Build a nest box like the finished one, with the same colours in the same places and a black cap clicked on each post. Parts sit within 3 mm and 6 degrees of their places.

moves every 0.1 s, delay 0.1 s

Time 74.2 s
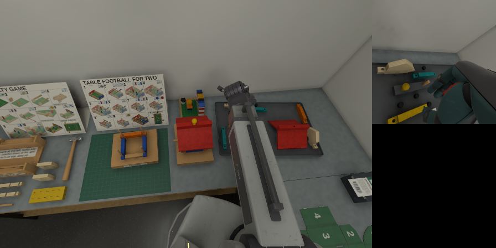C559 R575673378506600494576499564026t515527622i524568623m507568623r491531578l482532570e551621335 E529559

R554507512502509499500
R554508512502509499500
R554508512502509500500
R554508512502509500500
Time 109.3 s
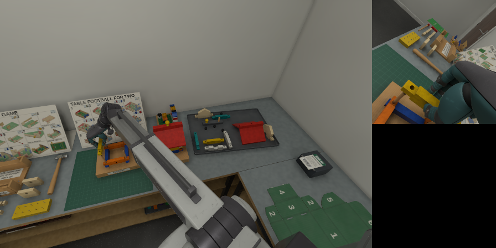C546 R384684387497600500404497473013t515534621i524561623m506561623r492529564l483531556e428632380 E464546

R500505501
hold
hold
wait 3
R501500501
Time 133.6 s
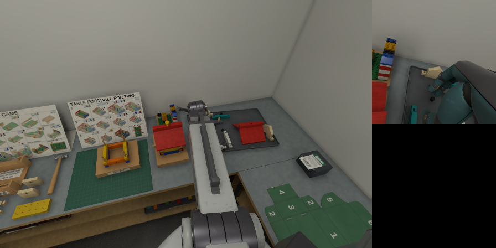C546 R510681430488599506526497596032t515524622i523571623m506571623r491531578l482532570e513630374 E464546

R538533484499487501500
R534535481499487501500
R529536479498487501500
R525535478499489501500
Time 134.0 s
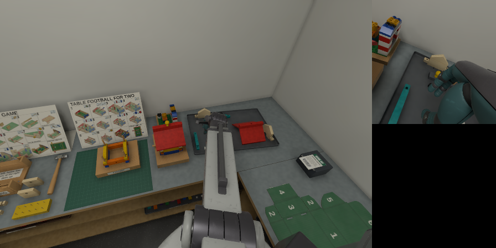C546 R527695422484599502506499600032t515524622i523571623m506571623r491531578l482532570e533641369 E464546

R519532481499492501500
R512528485499496500500
R506520491
R502512496
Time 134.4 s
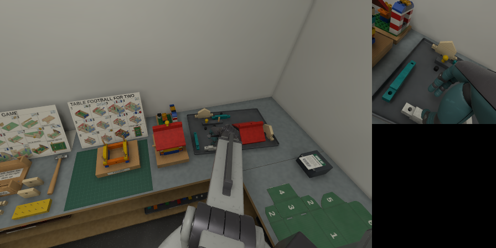C546 R535709414482598499494500600032t515524622i523571623m506571623r491531578l482532570e543653364 E464546

R500506500
R499502501
hold
hold
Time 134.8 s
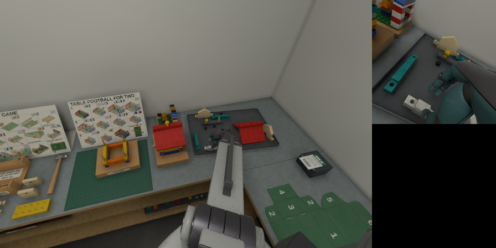C546 R536713412483598499494500600032t515524622i523571623m506571623r491531578l482532570e544655363 E464546

hold
hold
R498501500
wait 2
R499500501
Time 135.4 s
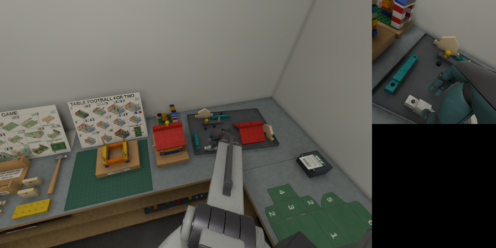C546 R536713412483598499494500600032t515524622i523571623m506571623r491531578l482532570e543655363 E464546

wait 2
R499505501500499500500
R500510501
R500515501
R499518501t500502500i500499500m500497500
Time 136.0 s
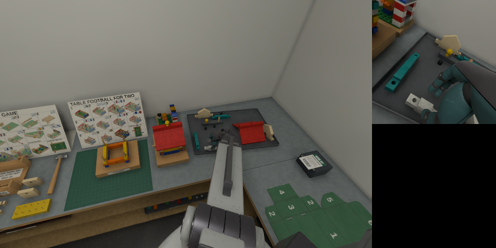C546 R536716412483598499493500600032t515524622i523571623m506571623r491531578l482532570e543657364 E464546

R499515501t500506500i500495500m500494499
R500510501t500509500i500492500m500491500
R500505500t500510500i500490499m500494500
Rt500504500i500495500m500495500
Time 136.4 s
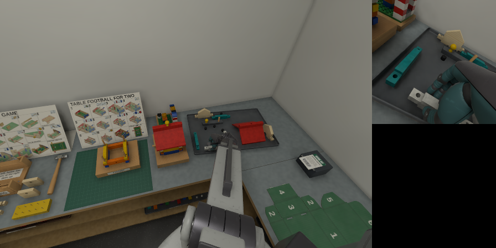C546 R536722412483598499493500600019t515530622i523565623m506564623r491531578l482532570e544662364 E464546

R499500501t500499500i500498500m500495500
Rt501507497i499497499m500495498r500500498l501500500
Rt502516494i499493499m500493497r500499496l501500497
Rt503522491i499491498m499491496l502499496
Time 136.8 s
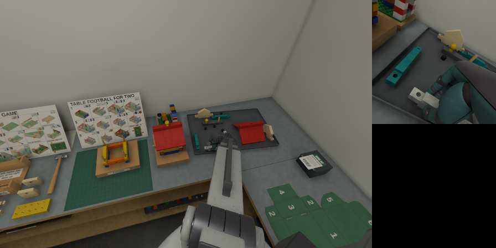C546 R536722413483598499493500600015t515532622i523562623m506561623r491531578l482532570e544663364 E464546

R499499500m499491496r500499496
R499497500i498488497m499489495r500499496l502499496
R499495501i498489497r500499496l501499496
R499494501t502520492r500499496l501499496
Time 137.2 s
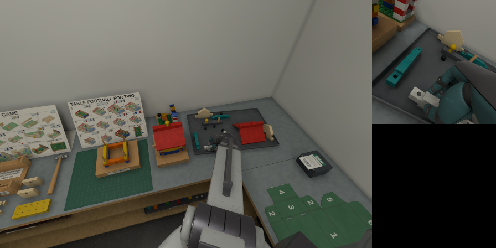C546 R536721412483598499493500600013t515534621i523561623m506561623r492530574l483531565e543662364 E464546

R500496501r500499496l501500496
R500498501i499490497r500499496
Rt503519493m500490496r500499496l500500498
Rr500499496l500500498
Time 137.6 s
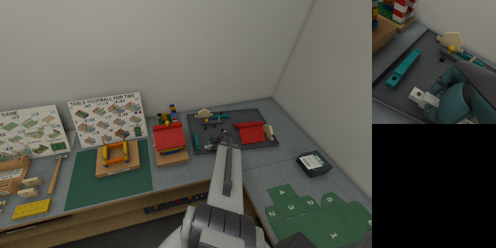C546 R536719413483598499493500600013t515534621i523561623m506561623r492529569l484530560e544661364 E464546

Rt503520492r500500496
R499495501
R499487501t502520492m499489495r500500497l500501499
R499475503499499500500
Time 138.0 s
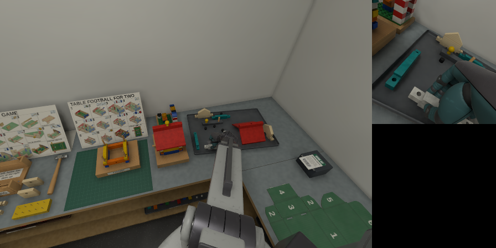C546 R536718413483598499493500600013t515534621i524561622m507561623r492528566l483530558e543660364 E464546

R496466505497498500500
R487460504494498499500
R478457501491497498500r500501498
R471457497489497498500
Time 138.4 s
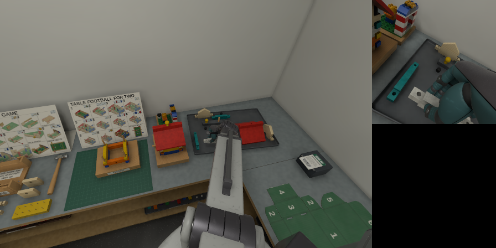C546 R532702413484598492491507599013t515534621i524561622m506561623r492528565l483531557e541647366 E464546

R467459495488498499500
R464462493488498499500
R463464492489498499500
R462465491490498499500
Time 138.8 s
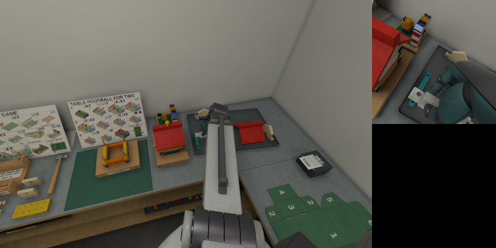C546 R518684410487596475488524596013t515534621i524561622m506561623r492529564l483531556e530630371 E464546

R461466491491498500500
R460467490492498500500
R460468489493498500500
R459469489494498501500
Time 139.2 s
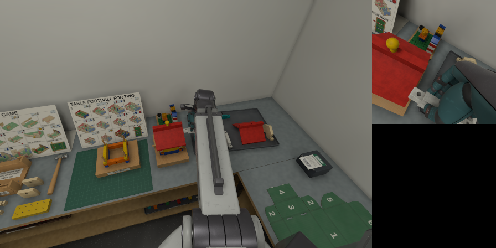C546 R501668405490592463486536592013t515534621i524561622m506561623r492529564l483531556e516616373 E464546

R458470488496498501500
R458471488497498501500
R457472487
R456474487500499502500
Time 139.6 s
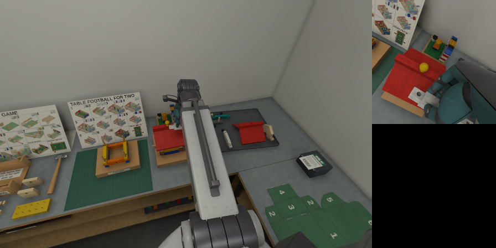C546 R483655399491590458484540590013t515534621i524561622m506561623r492529564l483531556e502605371 E464546

R456475487501499502500
R455476487502498502500
R454478486504498502500
R454481486505498502500
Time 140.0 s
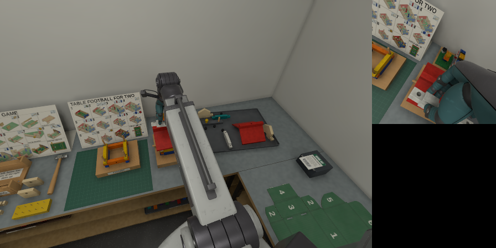C546 R464644392490591461481537591013t515534621i524561622m506561623r492529564l483531556e488596366 E464546

R453482486506499503500
R452485486508499503500
R451489486509498503500
R450494486509498503500
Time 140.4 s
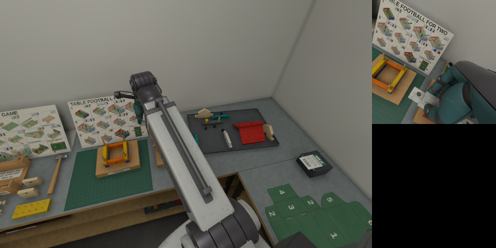C546 R443636386488595471478526594013t515534621i524561622m506561623r492529564l483531556e472590356 E464546

R450499487510498503500
R450505488510498503500
R451512490510498503500
R454522492509498503500
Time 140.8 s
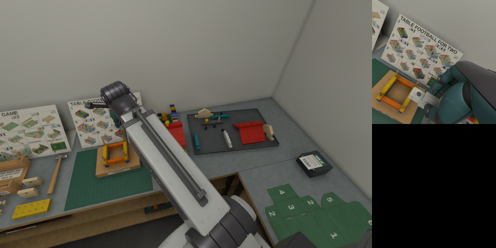C546 R420637380485598485474511596013t515534621i524561622m506561623r492529564l483531556e456592345 E464546

R458529494508499503500
R464536496506499502500t504520492
R470542498504498501500
R476547501503499501500
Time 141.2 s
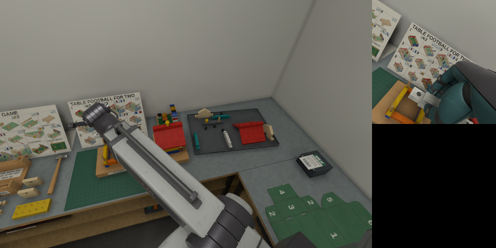C546 R402650377483598496472499596013t515533621i524561622m506561623r492529564l483531556e443603339 E464546

R481549503502499501500
R486550503501499501500
R491549504
R495542504
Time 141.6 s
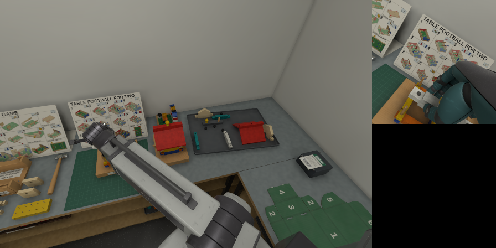C546 R394672377482598498470497595013t515533622i524561622m506561623r492529564l483531556e435621338 E464546

R498534503
R500524502
R501514501
R501506501
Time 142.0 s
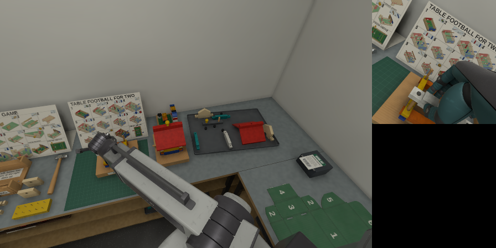C546 R393685378482598498471497595013t515533622i524561622m506561623r492529564l483531556e433634339 E464546

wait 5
R501500502
Rt502520492
hold
R501500501
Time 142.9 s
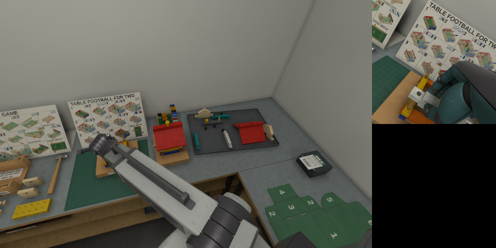C546 R393686378482598498471496595013t515533622i524561622m506561623r492529564l483531556e434635339 E464546

hold
hold
R500502502500499499500
R500504503500499498500
R500505503
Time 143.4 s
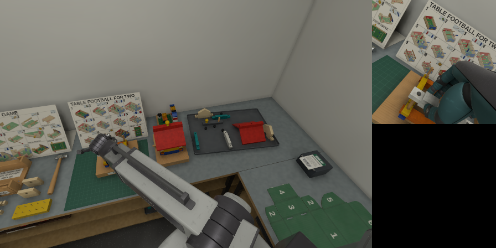C546 R393686378483598498470497595013t515533622i524561622m506561623r492529564l483531556e433635339 E464546

R500505502
R500507501
R501508501
R501505501
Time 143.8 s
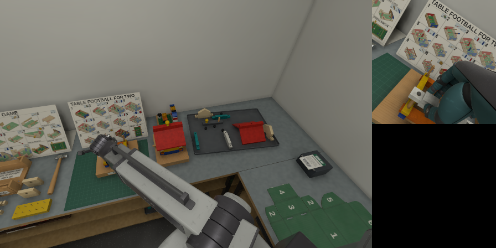C546 R393689379484599498470497595013t515533622i524561622m506561623r492529564l483531556e433637340 E464546

hold
hold
R500508501
R500516501
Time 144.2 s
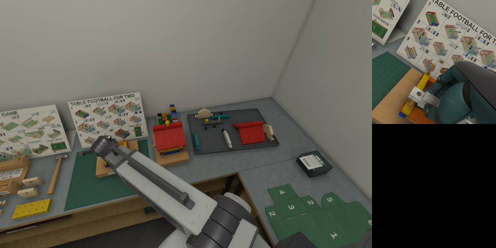C546 R393690379484599498470497595013t515533622i524561622m506561623r492529564l483531556e433638340 E464546

R501519501
R501518501
R501514500
R501509500
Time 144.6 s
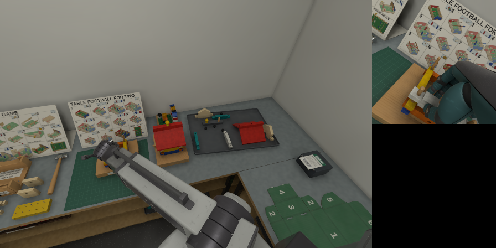C546 R393698378484599498470497595013t515533622i524561622m506561623r492529564l483531556e433644340 E464546

hold
hold
hold
R500502501
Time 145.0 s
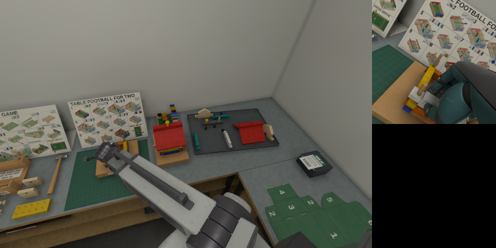C546 R393700378484599498470497595013t515534621i524562623m506561623r492529564l483531556e433646339 E464546

R500504501
R500504501
R501502501t501515495i499492498m499492497
R501501501t500505499i500497500m500497499
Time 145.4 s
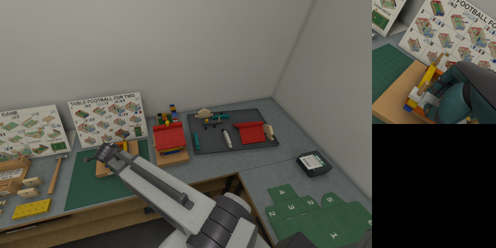C546 R393702378484599498470497595013t515534621i524562623m506561623r492529564l483531556e433647340 E464546

Rt500499500i500501500m500501500r500500501
Rr500500501
Rt500499500i500502500m500501500r500500499
Ri500503500r500500499
Rt500497500i500503500m500503500
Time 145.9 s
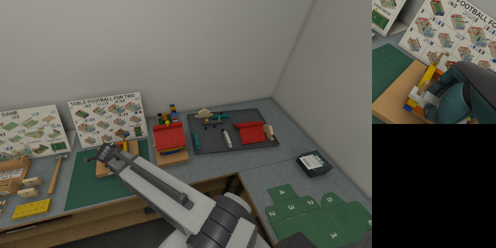C546 R393702378484599498470497595017t515532622i524564623m506563623r492529565l483531557e433648340 E464546

Rt500496499i500503499m500505499
Ri500501499r500500501l500500501
Rt500497500m500502500r499501507l500500506
Ri500501500r499501506l500500505
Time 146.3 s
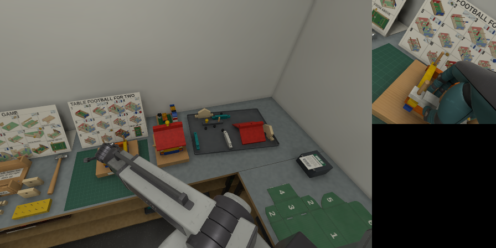C546 R393702378484599498470497595024t515528621i524567622m506568623r492529565l483531557e433648340 E464546

Rl500501509
Rr500501503l500500504
Rr500501503
Rr500501503l500500505
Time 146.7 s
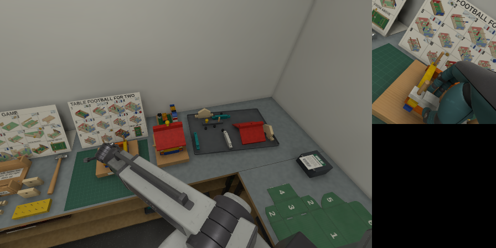C546 R393702378484599498470497595026t515527622i524568622m506568623r492530573l482531564e433648340 E464546

R500499501t500498501i500503501m500503500r500501503
R500494501r500501503
R500486500t500498500r500500502l500501502
R500473501
R502463502499499499500l500501502
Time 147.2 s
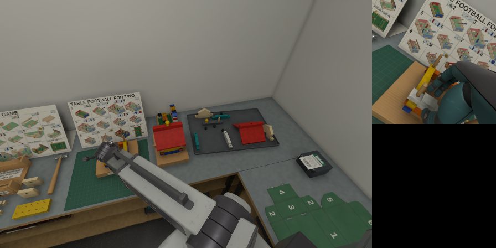C546 R393699378484599498470497595031t515525622i524570623m506571623r492531577l482531569e433645339 E464546

R508458505500497499500
R515456509500494499500
R523457513500492499500
R530460517501491498500
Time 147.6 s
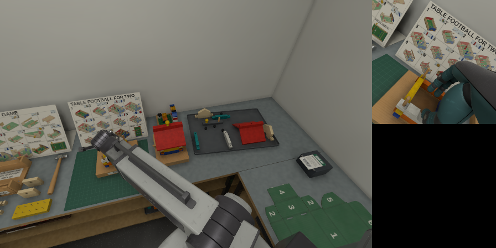C546 R397681380485599497465498594031t515524622i524571623m506571623r492531578l482532570e437630341 E464546

R535463519502491497500
R537466520502490496500
R540469520503490495500
R542472521503490494500
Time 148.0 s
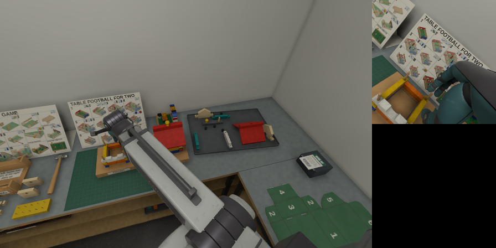C546 R411664388490599498452497588031t515524622i524571623m506571623r492531578l482532570e450616348 E464546

R544476521503489494500
R545480521503488493500
R547485521504488492500
R548489520504488492500
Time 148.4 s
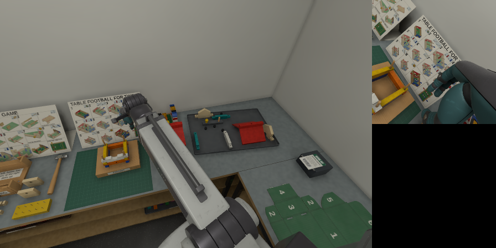C546 R431653397499600502438498578031t515524622i524571623m506571623r492531578l482532570e465607356 E464546

R550494519502488493500
R551498519502488493500
R551503519502488493500
R551508517500488494500
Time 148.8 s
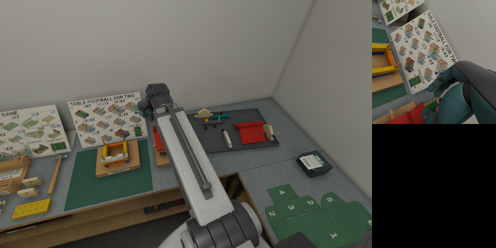C546 R453649405508599507424502565031t515524622i524571623m506571623r492531578l482532570e482603364 E464546

R551512516499488496500
R550514515499488497500
R550517514499489497500
R549520514498490498500
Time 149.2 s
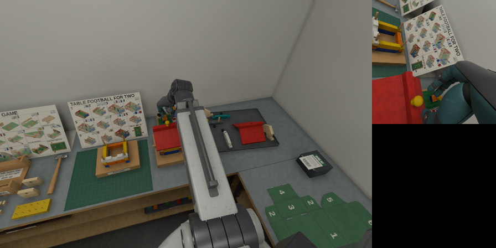C546 R476654412513599509413507550031t515524622i524571623m506571623r492531578l482532570e500606373 E464546

R548522513497490500500
R548524512497490500500
R548525511497490501500
R547525511497490501500
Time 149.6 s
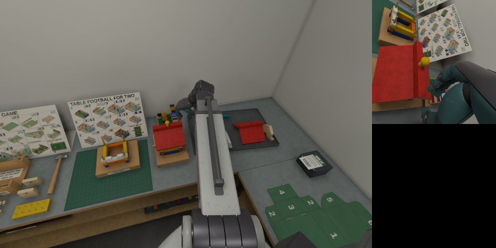C546 R498664417512599507407508535031t515524622i524571623m506571623r492531578l482532570e519613383 E464546

R547526510496491501500
R546528510496491502500
R545529510497491502500
R545529509498492502500
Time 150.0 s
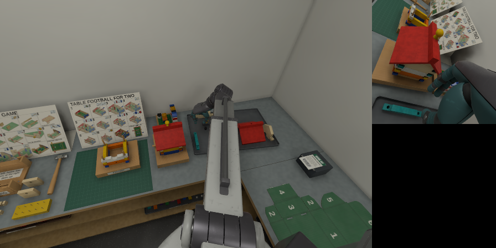C546 R519676422507600504402506521031t515524622i524571623m506571623r492531578l482532570e538623393 E464546

R545529508498492502500
R545530508498492501500
R544531509498492501500
R543532508498492501500
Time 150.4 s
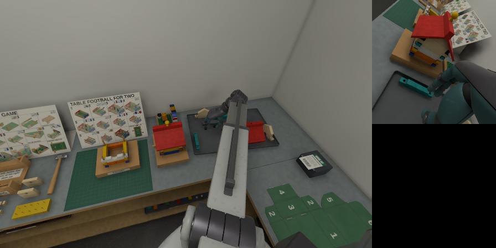C546 R539689425503600501400503508031t515524622i524571623m506571623r492531578l482532570e558635403 E464546

R542532507499492501500
R540531507499492501500
R533529506500492500500
R525525505500493500500
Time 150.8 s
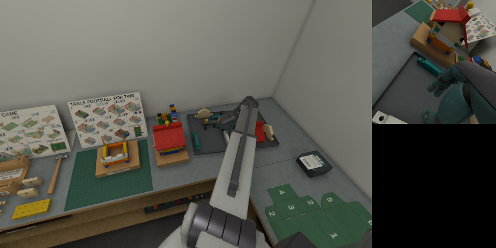C546 R558703428500600500400500495031t515524622i524571623m506571623r492531578l482532570e575648411 E464546

R514519503500495499500
R506512502500497499500
R501506500500498499500
hold
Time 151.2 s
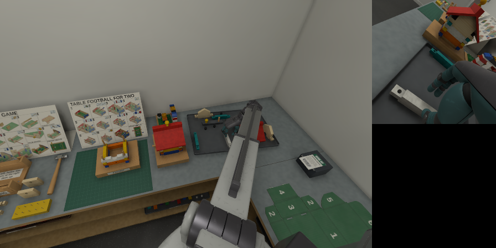C546 R565712430500600500401500487031t515524622i524571623m506571623r492531578l482532570e582656415 E464546

hold
hold
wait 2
R498499500
R497499500
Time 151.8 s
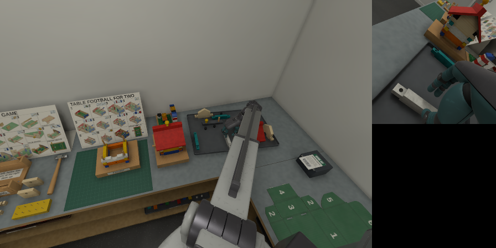C546 R566713429500600500401500486031t515524622i524571623m506571623r492531578l482532570e582656415 E464546

hold
hold
hold
R499505500
R498511500
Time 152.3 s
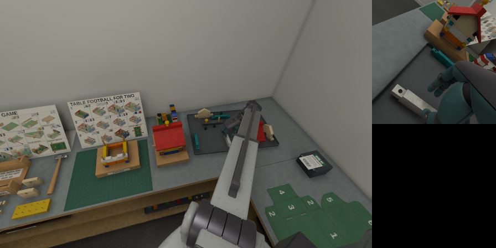C546 R565712429500600500401500486031t515524622i524571623m506571623r492531578l482532570e581656415 E464546

R498515500
R498517500t500502500i499494500m500498500
R498515500t500505500i499491499m500494500
R499511501t500508500i500491499m500491500
